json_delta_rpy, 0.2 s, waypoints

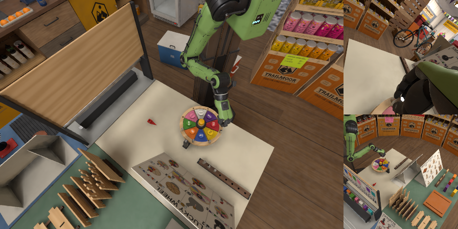R 378 -219 108, 11 -10 -99, 99 -5 11, 5, tips 16 37 124, 23 57 124, 7 56 125, -10 42 56. Base. Camera 630 -526 849, -46 9 -89, 31 95 -6

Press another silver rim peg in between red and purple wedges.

{"arm": {"position": {"x": -34.6, "y": 17.0, "z": -15.1}, "rotation": {"roll": 0.4, "pitch": 1.0, "yaw": 3.0}, "grip": 0.00, "thumb": {"thumb_x": -2.0, "thumb_y": 7.0, "thumb_z": -2.0}, "index": {"index_x": 0.0, "index_y": -2.0, "index_z": -1.0}, "middle": {"middle_x": -0.5, "middle_y": -5.7, "middle_z": -2.7}, "ring": {"ring_x": 0.0, "ring_y": 1.0, "ring_z": -1.0}}}
